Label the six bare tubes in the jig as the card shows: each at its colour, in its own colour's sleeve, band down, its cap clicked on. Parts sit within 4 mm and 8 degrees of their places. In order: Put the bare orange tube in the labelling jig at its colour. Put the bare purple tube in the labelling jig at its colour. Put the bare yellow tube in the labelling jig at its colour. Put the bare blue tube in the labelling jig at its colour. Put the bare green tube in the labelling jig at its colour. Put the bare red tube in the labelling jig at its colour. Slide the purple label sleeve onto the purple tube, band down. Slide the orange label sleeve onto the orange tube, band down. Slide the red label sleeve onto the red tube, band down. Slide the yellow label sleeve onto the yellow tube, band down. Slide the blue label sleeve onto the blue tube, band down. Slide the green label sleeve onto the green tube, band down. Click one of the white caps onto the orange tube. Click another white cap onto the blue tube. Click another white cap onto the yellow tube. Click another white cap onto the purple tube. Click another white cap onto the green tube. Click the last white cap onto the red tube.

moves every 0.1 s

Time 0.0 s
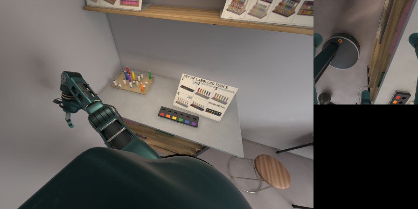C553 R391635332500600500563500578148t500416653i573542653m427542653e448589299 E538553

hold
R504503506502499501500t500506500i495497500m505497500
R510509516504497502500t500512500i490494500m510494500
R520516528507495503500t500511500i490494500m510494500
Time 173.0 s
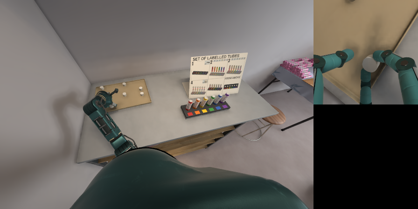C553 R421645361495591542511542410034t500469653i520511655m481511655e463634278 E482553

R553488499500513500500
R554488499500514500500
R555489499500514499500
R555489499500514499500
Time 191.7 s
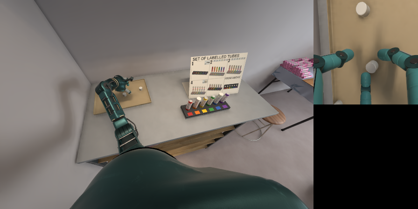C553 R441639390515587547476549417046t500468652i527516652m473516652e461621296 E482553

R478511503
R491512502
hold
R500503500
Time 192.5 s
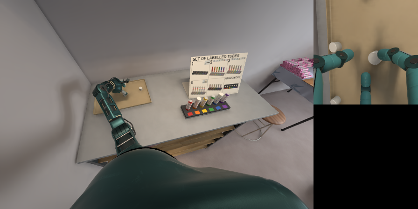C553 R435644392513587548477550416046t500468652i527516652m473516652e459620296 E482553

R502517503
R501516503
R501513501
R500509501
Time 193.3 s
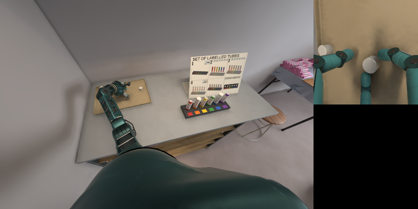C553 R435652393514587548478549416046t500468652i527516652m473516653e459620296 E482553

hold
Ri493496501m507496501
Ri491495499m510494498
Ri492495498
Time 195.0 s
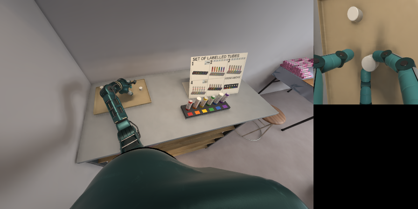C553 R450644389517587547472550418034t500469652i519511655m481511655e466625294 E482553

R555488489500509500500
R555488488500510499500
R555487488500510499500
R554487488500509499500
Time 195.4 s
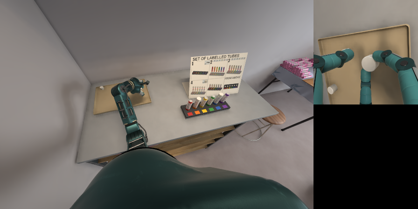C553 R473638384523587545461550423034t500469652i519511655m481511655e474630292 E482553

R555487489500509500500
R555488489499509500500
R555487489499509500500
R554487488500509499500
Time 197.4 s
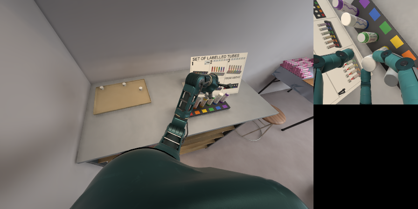C553 R580619360544587523424549458034t500469652i519511655m481511655e520624297 E482553

R501509500
R499504500
hold
hold
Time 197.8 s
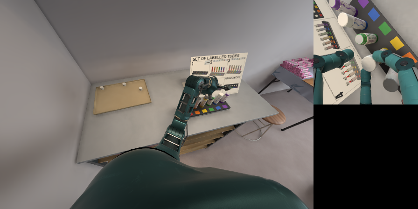C553 R580621360544587524424550458034t500469652i519511655m481511655e520625295 E482553

R500501499
R500502498
R500503498
R499504499
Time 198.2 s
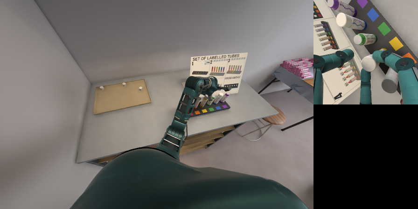C553 R580622359544587524424550458034t500469652i519511655m481511655e520625295 E482553

R499505500
R500506500
R500506500
R500507500
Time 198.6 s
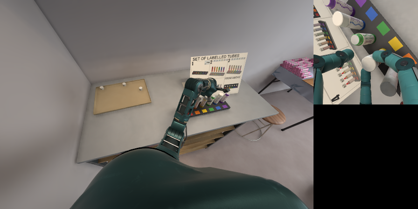C553 R580624359544587524424550458034t500469652i519511655m481511655e519627294 E482553

R500506500
R500505500
R500504500
R500504500
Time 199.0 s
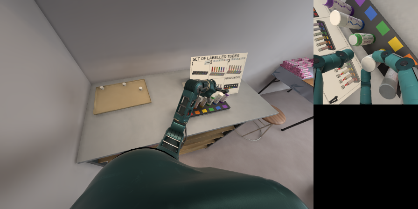C553 R580626359544587524424550458034t500469652i519511655m481511655e519627293 E482553

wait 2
Ri495497498m505497498
R500502500i500500501m501500500
Rt500499500i501500500m499500500
R500501500t500498500i501501500m499501500
Rt500497500i502501499m498501500
R500498500t500496500i502501499m498501499
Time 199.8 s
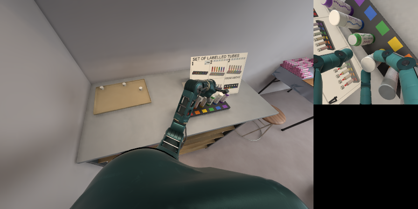C553 R580626359544587524424550458039t500466652i521512655m479512655e519627293 E482553

R499489501t500495500i507504498m493504498
R496479502t500498500i508504498m493504498
R484475507500498500500t500501500i506503499m495503499
R471478512500496500500t500503500i502501499
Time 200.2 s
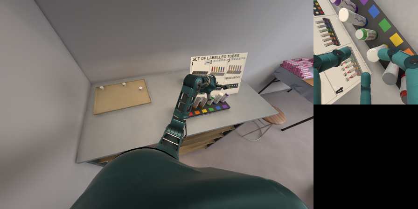C553 R576618361543587525425550457050t500464652i528516653m472516653e519625296 E482553

R458487517500494500500t500504500
R450498520500493500500t500504500
R447507521500492500500
R447511521500492501500
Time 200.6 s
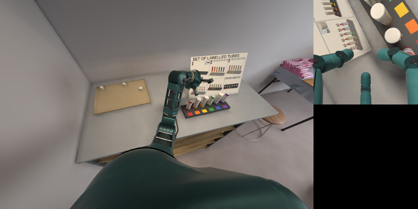C553 R556618369541587529430550449047t500468652i527516652m472516653e510625300 E482553

R448513521500492501500
R448513522500492500500
R448513521500492500500
R447513521500492500500
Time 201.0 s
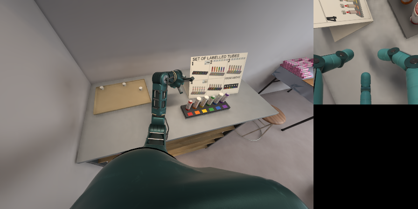C553 R534623379537587533436550442047t500468652i527516652m472516653e499626300 E482553

R448512521500492500500
R448512521500492501500
R448512521500492501500
R448513521500492500500
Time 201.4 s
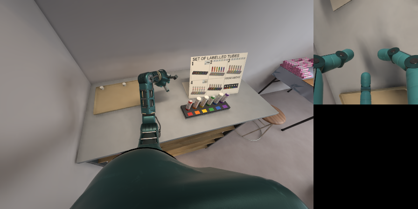C553 R512629388533587537443550435047t500468652i527516652m472516653e489625301 E482553

R448513521500492500500
R448512522501491501500
R448512521501491501500
R448512521500492500500
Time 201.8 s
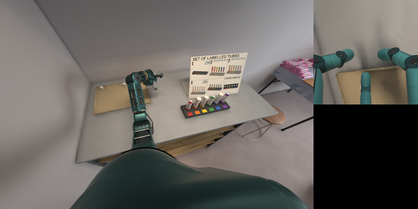C553 R491634397528587541451550428047t500468652i527516652m472516653e481622303 E482553

R448512521500492500500
R449512521501492501500
R454512518501493501500
R463512515500494500500
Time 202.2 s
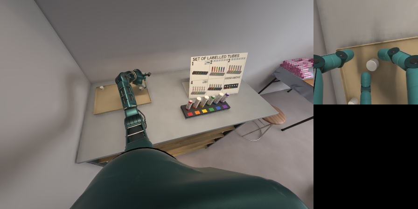C553 R471639405524587543459550424047t500468652i527516652m472516653e472616306 E482553

R477513510500496500500
R490513504
R497508501
R500503500
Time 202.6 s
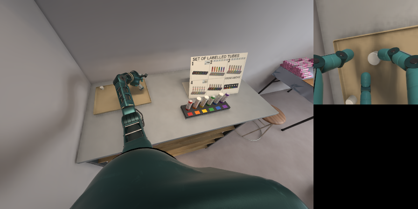C553 R466643407523587544460550423047t500468652i527516652m472516653e469613308 E482553

hold
hold
R501506501
R501513503
R502517503
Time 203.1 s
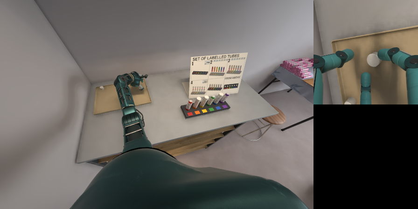C553 R467646408523587544460550423047t500468652i527516652m472516653e469613308 E482553

R501516503501500500500
R501513501
R500508500
R500504500
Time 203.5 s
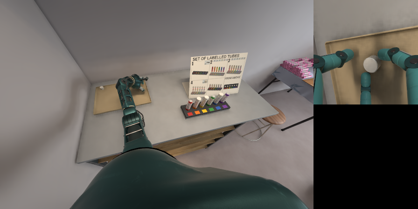C553 R467651409523586545460550423047t500468652i527516652m472516653e470614307 E482553

hold
hold
hold
Ri494496501m507496501
hold
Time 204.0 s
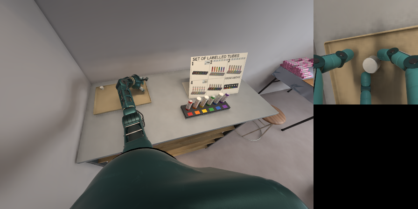C553 R467652409523586545460550423043t500468652i525514653m475514654e470614308 E482553

Ri493496501m508496500
Ri492495500m509495499
Ri492495499m508496499
Ri490494498m510494498
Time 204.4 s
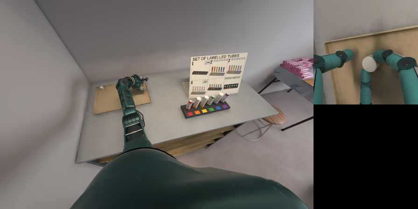C553 R467652409523586545460550423035t500468652i520511655m480511655e470614308 E482553

Ri489494497m511494497
hold
Rm511494496
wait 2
R504492499
R509485498500502500500
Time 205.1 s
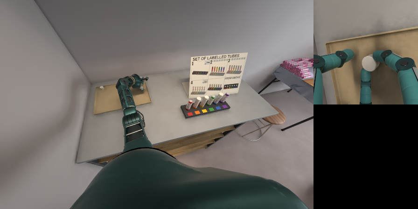C554 R468649408523586545460550423034t500468652i520511655m481511655e470614307 E482553

R523482495500504500500
R537485491500507500500
R549487488500509500500
R553488487500510500500
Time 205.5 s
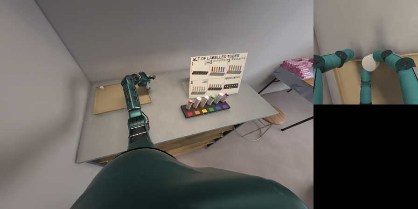C553 R484643404527586542452550428034t500468652i520511655m481511655e475618306 E482553

R554488487499511500500
R553488487499511500500
R553488487500510500500
R554489487500509499500
